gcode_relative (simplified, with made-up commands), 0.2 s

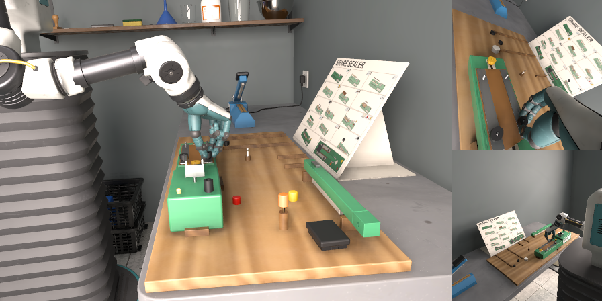R 461 -357 92, -1 0 -100, 81 59 -1, 9, tips 13 34 124, 24 60 125, 7 57 125, -10 40 59, -21 40 53. Base. Camera 377 -1151 315, 15 95 -27, 99 -17 -5

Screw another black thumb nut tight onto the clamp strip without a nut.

G91 G1 X-0.6 Y0.3 Z0.1 A0.2 B0.2 C-17.9 S0.0
M100 (thumb) 1.0 -0.7 0.0
M100 (little) -0.4 0.9 -1.3
